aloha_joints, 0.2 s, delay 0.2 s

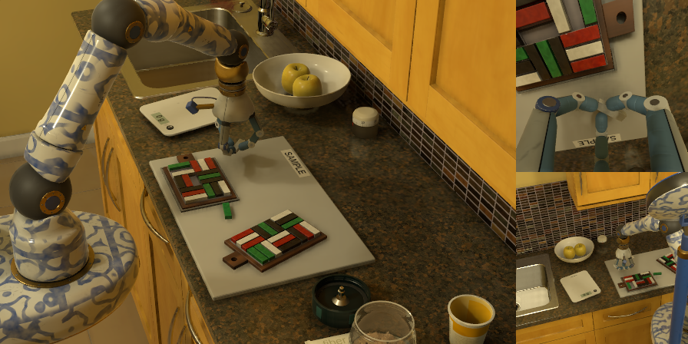R joints -16 29 12 95 -7 56 -16, 499 205 48, 1 0 -100, 69 73 1, 15, tips 0 -15 132, 14 7 133, -14 7 132. Torso joints 525. Base. Camera 12 -1372 1056, 27 79 -54, 94 -33 -1
[-0.284, 0.505, 0.205, 1.663, -0.124, 0.976, -0.280, 0.10, 0.000, -0.015, 0.132, 0.014, 0.007, 0.133, -0.014, 0.007, 0.132, 0.525, 0.000, 0.000, 0.000]

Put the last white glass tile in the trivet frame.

[-0.191, 0.374, 0.279, 1.881, -0.135, 0.906, -0.588, 0.09, 0.000, -0.015, 0.132, 0.012, 0.007, 0.132, -0.012, 0.007, 0.131, 0.525, 0.000, 0.000, 0.000]
